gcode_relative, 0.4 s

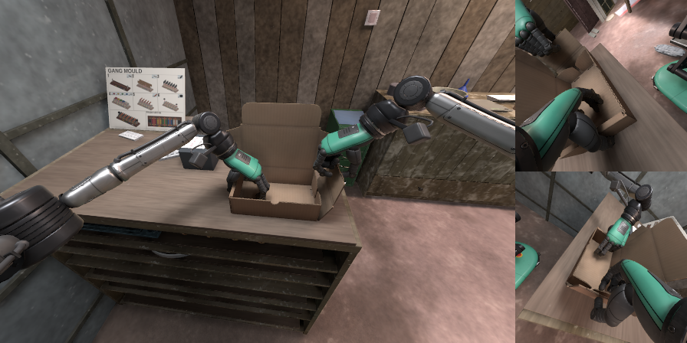R 515 -132 115, 0 -4 -100, 14 99 -4, 8, tips 17 25 107, 19 53 108, 6 43 74, -10 40 66, -22 39 60. L 518 84 32, 1 9 -100, 4 99 9, 63, tips 15 -9 124, 24 -92 124, 6 -81 125, -10 -41 62, -21 -40 56. Base. Head 6 32. Camera 144 9 422, 77 8 -63, 10 -100 -1

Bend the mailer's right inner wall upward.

T1 G91 G1 X-0.6 Y5.0 Z-3.5 A-7.5 B1.0 C0.3 S0.0
T1 M100 (thumb) 2.2 17.4 -6.1
T1 M100 (index) 2.8 -10.6 -8.2
T1 M100 (middle) 0.1 -0.1 -3.8
T1 M100 (ring) 0.1 0.6 -4.2
T1 M100 (little) 1.0 0.3 -3.2
T2 G91 G1 X0.0 Y0.0 Z0.0 A0.0 B0.0 C0.0 S47.2
